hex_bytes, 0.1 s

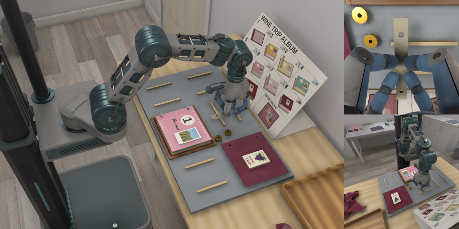R 211 1027 949, 0 100 0, 41 0 91, 20, tips 0 -20 155, 18 0 155, 0 19 155, -20 0 155. Base. Camera 1111, 0 74 67, 100 0 0

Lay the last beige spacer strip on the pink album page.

8F47A97EB800800800F7780080C7F37F38007F38007F37F380D8007F3800800800
